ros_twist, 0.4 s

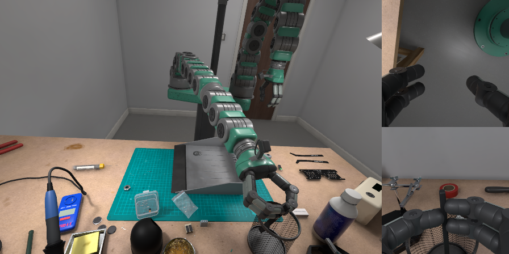R 1014 272 920, 87 44 -23, 45 -89 -2, 0, tips 0 -10 129, 12 7 130, -12 7 130. L 438 310 962, 0 0 -100, -89 -46 0, 48, tips 0 33 146, 12 -32 147, -12 -32 147. Camera 1266 128 1214, -86 -17 -48, -23 97 7

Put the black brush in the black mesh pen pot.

right_twist: {linear: {x: 0.000, y: 0.000, z: 0.000}, angular: {x: 0.00, y: 0.00, z: 0.00}}
right_gripper: {position: 0.004}
right_thumb: {thumb_x: 0.000, thumb_y: -0.036, thumb_z: 0.017}
right_index: {index_x: 0.000, index_y: 0.035, index_z: 0.014}
right_middle: {middle_x: 0.000, middle_y: 0.032, middle_z: 0.016}
left_twist: {linear: {x: 0.000, y: 0.000, z: 0.000}, angular: {x: 0.00, y: 0.00, z: 0.00}}
left_gripper: {position: 0.048}
left_thumb: {thumb_x: 0.000, thumb_y: 0.000, thumb_z: 0.000}
left_index: {index_x: 0.000, index_y: 0.000, index_z: 0.000}
left_middle: {middle_x: 0.000, middle_y: 0.000, middle_z: 0.000}
